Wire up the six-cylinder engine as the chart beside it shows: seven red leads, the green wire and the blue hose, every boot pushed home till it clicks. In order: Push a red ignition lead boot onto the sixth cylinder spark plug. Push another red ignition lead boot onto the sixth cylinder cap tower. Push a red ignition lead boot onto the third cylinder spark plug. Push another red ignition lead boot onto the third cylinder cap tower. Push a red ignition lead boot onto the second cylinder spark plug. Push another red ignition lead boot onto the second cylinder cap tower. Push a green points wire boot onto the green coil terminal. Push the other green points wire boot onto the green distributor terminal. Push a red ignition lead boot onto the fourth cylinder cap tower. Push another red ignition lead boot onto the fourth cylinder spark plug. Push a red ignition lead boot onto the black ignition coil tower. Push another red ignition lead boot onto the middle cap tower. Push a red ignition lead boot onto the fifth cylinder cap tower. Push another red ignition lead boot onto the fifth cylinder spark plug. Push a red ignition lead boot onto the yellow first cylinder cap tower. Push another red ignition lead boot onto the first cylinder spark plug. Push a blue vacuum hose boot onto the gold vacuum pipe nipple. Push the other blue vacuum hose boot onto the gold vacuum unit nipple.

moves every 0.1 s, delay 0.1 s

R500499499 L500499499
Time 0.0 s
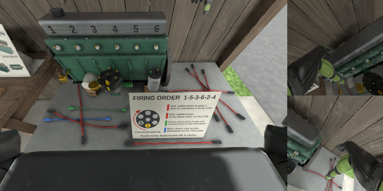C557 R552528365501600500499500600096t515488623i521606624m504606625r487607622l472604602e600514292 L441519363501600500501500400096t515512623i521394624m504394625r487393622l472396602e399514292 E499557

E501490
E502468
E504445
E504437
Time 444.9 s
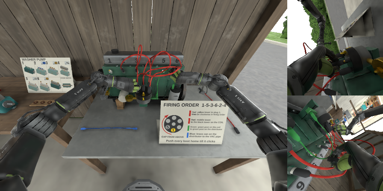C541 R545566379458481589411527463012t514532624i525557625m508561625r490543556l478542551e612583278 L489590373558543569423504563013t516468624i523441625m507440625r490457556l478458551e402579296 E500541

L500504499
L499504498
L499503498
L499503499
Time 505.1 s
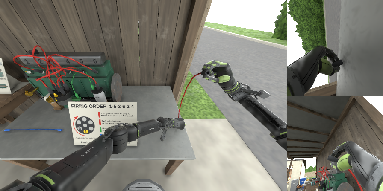C541 R566549340401497489497413550014t515532624i524560626m506561625r490543556l478542551e622581263 L565662353528567569406504534016t515469625i523438625m506438626r490459561l478460555e471598294 E500541

R499502495507504493500m499487494 L494482499501503497500t503471487i498513496m499515493r500499498l500500498
R498509491510506490500t503529488 L489471499502504497500m499516492r500499497l500499498e474495512
R498518487512507489500 L484462498502505496500t503472488i498514495m499518492l501499498
R498526484513507488500 L480455498503505495500r500499497l500499498
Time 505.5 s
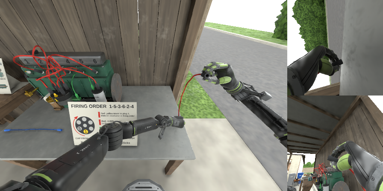C541 R566552338400507495491410542013t515531624i524559625m506561625r490543556l478542551e623579260 L563655353533565568408507538013t516466624i523438625m506438626r490458559l478459554e463597298 E500541

R497530482513507487500 L477452498504505495500t502473488
R496533481512507487500 L474450497504504495500
R496533482512506488500 L473450496504504496500
R495533483512505488500 L471451497505504496500e462483507
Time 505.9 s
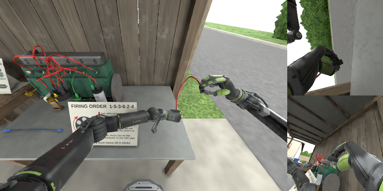C541 R565566332404525508478406526013t515532624i524559625m506561625r490543556l478542551e627577252 L554636353542559569411511545013t516466624i524439625m507439626r490458557l478458552e445593303 E500541

R494532484512505489500 L471453497505503496500e463480506
R493531485512505488500 L470453498506503496500e464480503
R492529486511504488500 L469454497507503496500e465480500
R490527488512504488500 L467455496507502497500e464479498
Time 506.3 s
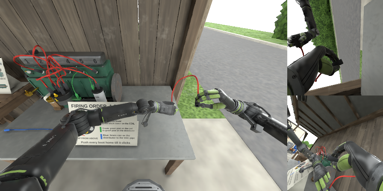C541 R563580326410539521463408512013t515532624i524559625m506561625r490543556l478542551e629574244 L542615352548551571414512550013t516466624i524439625m507438626r490458557l478458552e428585305 E500541

R489526489512504488500 L466456496508502497500e465479496
R489523490512504488500 L466457496509502497500e465480493
R488521492513504488500 L465458496510502497500e466480490
R486519494513504487500t505529488 L463459495510501497500e465480487
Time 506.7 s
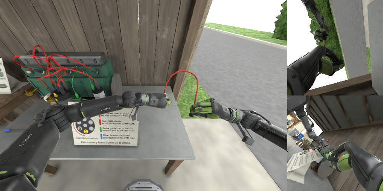C541 R560592322420549534447415498013t515532624i524559625m506561625r490543556l478542551e631571240 L528596351553540575416510554013t516466624i524439625m507438626r490458557l478458552e413576304 E500541

R484515497513504487500 L462461495511501498500e466483484
R482510499514503487500 L462464494513501498500
R482506501514502487500 L462466494514501498500
R481501505514502487500 L461470494514500499500
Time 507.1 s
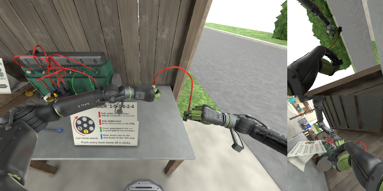C541 R554600321432555549432428485013t515532624i524559625m506561625r490543556l478542551e631570239 L512578350555525579417503556013t516466624i524439625m507438626r490458557l478458552e397569297 E500541

R479496508514502488500 L461474494515500500500
R477491511514502488500 L463478493516500500500t501473489i498513496m499518491r500499499l501500499
R477486513514502488500 L463481493517500500500
R476480517515502489500 L463485493517500500500
